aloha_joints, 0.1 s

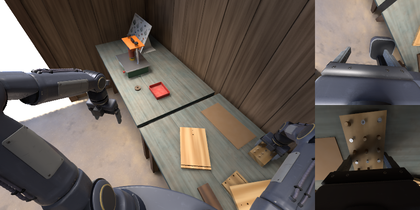R joints 30 65 -14 58 -5 46 15, 522 -513 24, 0 0 -100, -73 -69 0, 90. L joints 26 14 16 110 -29 57 6, 393 320 281, 0 1 -100, 0 -100 -1, 100. Torso joints 590. Base. Head 12 49. Camera 49 15 840, 64 14 -76, 21 -98 0
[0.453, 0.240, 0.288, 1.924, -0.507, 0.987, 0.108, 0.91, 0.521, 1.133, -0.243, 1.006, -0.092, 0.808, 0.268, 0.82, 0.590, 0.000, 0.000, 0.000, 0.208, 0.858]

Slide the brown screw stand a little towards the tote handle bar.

[0.453, 0.240, 0.288, 1.924, -0.507, 0.987, 0.108, 0.91, 0.517, 1.118, -0.243, 1.043, -0.091, 0.789, 0.272, 0.69, 0.590, 0.000, 0.000, 0.000, 0.208, 0.858]
